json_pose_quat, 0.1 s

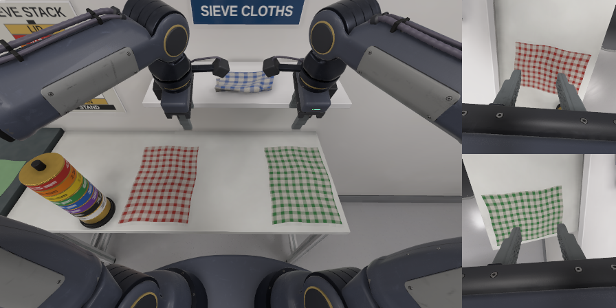R 428 -156 413, 29 0 -96, 96 0 29, 49. L 427 104 413, 29 0 -96, -96 0 -29, 49. Base. Head 0 52. Camera 46 0 748, 61 0 -79, 0 -100 0
{"right": {"position": [0.428, -0.156, 0.413], "rotation": [0.101, 0.701, 0.698, 0.104], "gripper": 0.049}, "left": {"position": [0.427, 0.104, 0.413], "rotation": [0.103, -0.701, 0.698, -0.104], "gripper": 0.049}, "base": [0.000, 0.000, 0.000], "head": [0.001, 0.909]}

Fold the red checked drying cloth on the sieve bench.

{"right": {"position": [0.422, -0.159, 0.412], "rotation": [0.093, 0.702, 0.700, 0.095]}, "left": {"position": [0.421, 0.111, 0.411], "rotation": [0.093, -0.702, 0.700, -0.094]}}
